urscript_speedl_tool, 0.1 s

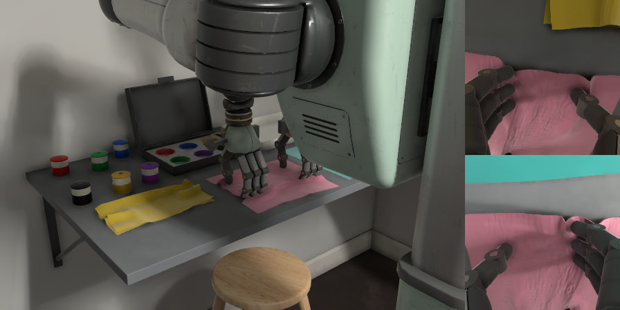R 153 461 1126, 0 100 -1, 60 -1 -80, 71, tips 0 -46 145, 23 42 147, 0 42 146, -23 46 147. L 13 461 1029, 1 100 -1, -60 1 80, 68, tips 0 44 145, 23 -42 146, 0 -42 146, -23 -42 146. Base. Camera 479, 0 35 94, 100 1 0

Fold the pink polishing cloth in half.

speedl(in_tool([0.000, 0.000, 0.000, 0.00, 0.00, 0.00]), a=5) # right
rq_move(113) # right
set_thumb([0.000, 0.000, 0.000]) # right
set_index([0.000, 0.000, 0.000]) # right
set_middle([0.000, 0.000, 0.000]) # right
set_ring([0.000, 0.000, 0.000]) # right
speedl(in_tool([0.000, 0.000, 0.000, 0.00, 0.00, 0.00]), a=5) # left
rq_move(111) # left
set_thumb([0.000, 0.000, 0.000]) # left
set_index([0.000, 0.000, 0.000]) # left
set_middle([0.000, 0.000, 0.000]) # left
set_ring([0.000, 0.000, 0.000]) # left
set_base([0.000, 0.000, 0.00])
